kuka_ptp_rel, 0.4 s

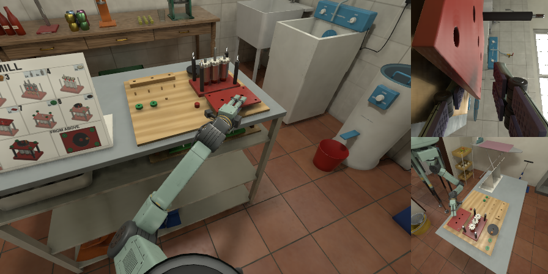R joints -44 44 75 115 159 38 -115, 841 -250 46, 79 -61 -11, 8 -7 99, 34. Torso joints 581. Base. Head -10 45. Camera 236 -14 493, 70 -12 -70, -17 -99 0

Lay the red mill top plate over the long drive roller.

PTP_REL {A1 0.62, A2 -0.07, A3 -0.82, A4 -0.70, A5 -0.79, A6 -0.15, A7 0.95}
GRIP(0.0)
